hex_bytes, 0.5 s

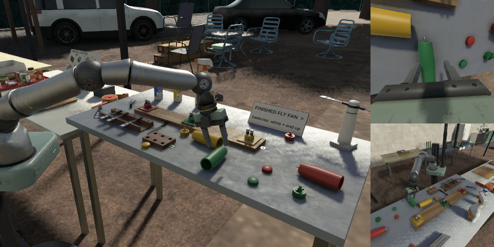R 116 487 910, 28 95 -15, 82 -31 -48, 58. Base. Camera 566, 0 41 91, 100 0 0

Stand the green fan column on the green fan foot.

80B74DA318187F5831782800800800
